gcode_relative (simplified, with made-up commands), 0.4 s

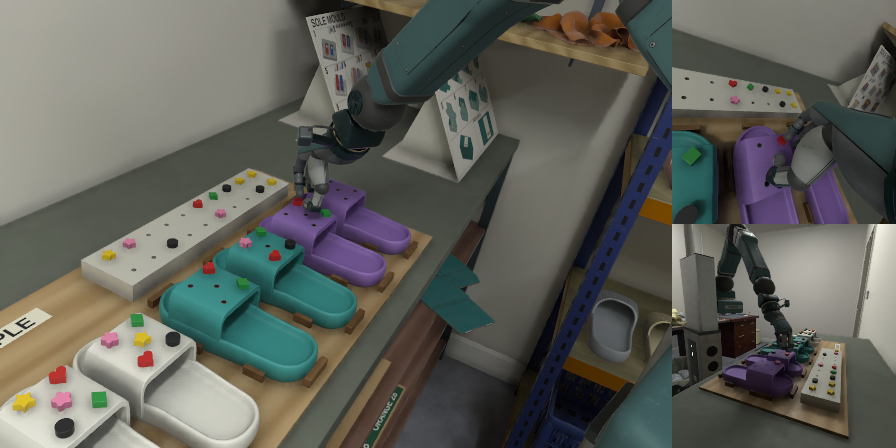R -68 -635 86, 14 0 -99, -41 -91 -6, 14, tips 17 27 106, 17 67 107, 7 44 74. Base. Camera 496 -75 518, -66 -57 -50, -71 68 16

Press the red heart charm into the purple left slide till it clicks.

G91 G1 X0.1 Y0.9 Z-24.0 A3.7 B-0.9 C0.1 S13.9
